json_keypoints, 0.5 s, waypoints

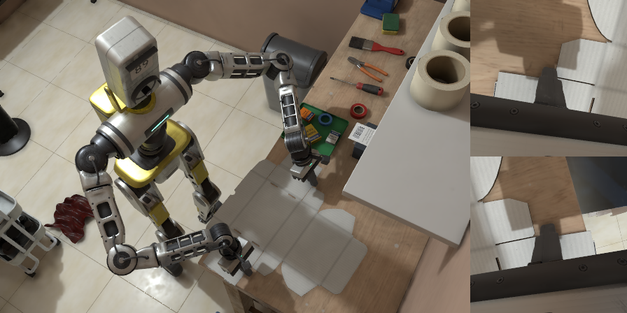R 531 -117 15, 40 2 -92, 5 -100 0, 0. L 505 274 17, 39 2 -92, 6 -100 1, 0. Base. Camera 911 -414 1560, -39 33 -86, 75 65 -9
{"right": {"points": [482.8, -119.3, 125.2, 530.1, -106.9, 15.2, 531.2, -126.8, 15.2]}, "left": {"points": [458.3, 272.1, 127.6, 505.9, 264.1, 17.3, 504.8, 284.1, 17.2]}, "base": [0.0, 0.0, 0.000]}

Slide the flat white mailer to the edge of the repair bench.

{"right": {"points": [442.2, -126.2, 125.3, 477.0, -112.1, 10.9, 479.2, -132.0, 10.9]}, "left": {"points": [395.3, 264.3, 125.9, 431.9, 258.7, 11.3, 429.6, 278.5, 11.4]}}
